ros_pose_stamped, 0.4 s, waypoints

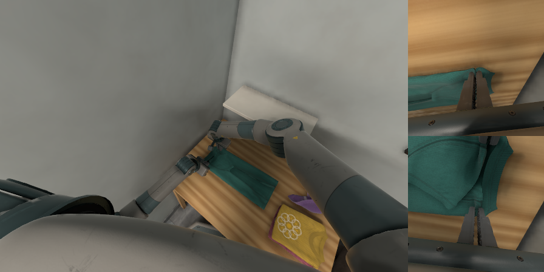R 647 46 19, 21 -9 -97, 42 91 0, 7. L 518 105 21, 52 -24 -82, 43 91 0, 4. Base. Head 14 54. Camera 125 20 868, 56 14 -81, 25 -97 0
right_pose: {position: {x: 0.6469, y: 0.0464, z: 0.0193}, orientation: {x: 0.216, y: 0.970, z: -0.024, w: 0.111}}
right_gripper: {position: 0.0072}
left_pose: {position: {x: 0.5185, y: 0.1055, z: 0.0212}, orientation: {x: 0.208, y: 0.931, z: -0.065, w: 0.292}}
left_gripper: {position: 0.0035}
base: {forward: 0.0000, left: 0.0000, turn_left: 0.000}
head: {pan: 0.249, tilt: 0.948}

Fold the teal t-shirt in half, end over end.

right_pose: {position: {x: 0.6438, y: 0.0385, z: 0.0474}, orientation: {x: 0.222, y: 0.967, z: 0.012, w: 0.121}}
right_gripper: {position: 0.0018}
left_pose: {position: {x: 0.5153, y: 0.0986, z: 0.0490}, orientation: {x: 0.210, y: 0.931, z: -0.058, w: 0.292}}
left_gripper: {position: 0.0020}
base: {forward: -0.0002, left: -0.0001, turn_left: 0.000}
head: {pan: 0.251, tilt: 0.948}
